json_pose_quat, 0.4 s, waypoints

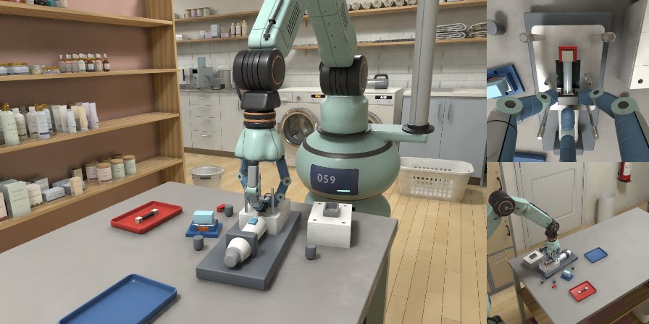R 505 -21 881, 0 -1 -100, 37 93 -1, 21, tips 0 -21 146, 18 11 146, -11 7 144. Base. Camera 1120 284 1145, -84 -47 -26, -48 88 -3
{"arm": {"position": [0.505, -0.021, 0.881], "rotation": [0.003, 0.189, 0.982, -0.003], "gripper": 0.021, "thumb": [0.000, -0.021, 0.146], "index": [0.018, 0.011, 0.146], "middle": [-0.011, 0.007, 0.144]}, "base": [0.000, 0.000, 0.000]}

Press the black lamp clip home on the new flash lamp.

{"arm": {"position": [0.506, -0.021, 0.884], "gripper": 0.002, "thumb": [0.000, -0.012, 0.143], "index": [0.009, 0.005, 0.142], "middle": [-0.005, 0.003, 0.141]}}
